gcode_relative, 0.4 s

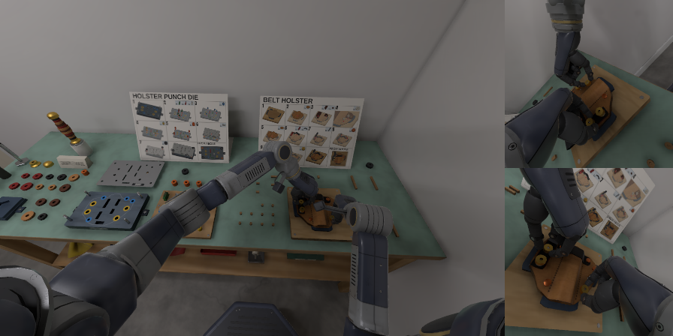R 432 -261 46, 0 0 -100, 97 -25 0, 6, tips 14 32 124, 16 61 125, 7 45 63, -9 42 56, -22 41 51. L 483 -155 49, 0 0 -100, 23 97 0, 4, tips 18 -33 124, 16 -61 124, 7 -44 66, -10 -41 61, -21 -40 55. Base. Head 3 48. Camera 109 3 641, 67 4 -74, 5 -100 0

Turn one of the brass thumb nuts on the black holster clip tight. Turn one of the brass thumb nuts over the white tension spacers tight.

T1 G91 G1 X0.7 Y0.8 Z-0.2 A0.1 B0.1 C28.9 S15.7
T1 M100 (thumb) 0.4 -6.9 0.3
T1 M100 (index) -0.1 6.8 -0.1
T1 M100 (middle) 0.0 -1.1 7.0
T1 M100 (ring) -1.0 -1.0 4.0
T1 M100 (little) 0.8 -1.0 4.9
T2 G91 G1 X0.0 Y1.1 Z-0.5 A0.2 B0.2 C32.7 S16.3
T2 M100 (thumb) -0.4 1.2 -0.1
T2 M100 (index) 0.2 -1.6 -0.1
T2 M100 (middle) -1.0 -0.4 5.8
T2 M100 (ring) 0.1 1.1 2.9
T2 M100 (little) -0.5 -0.2 0.6
M100 (base) 0.4 0.0 0.0
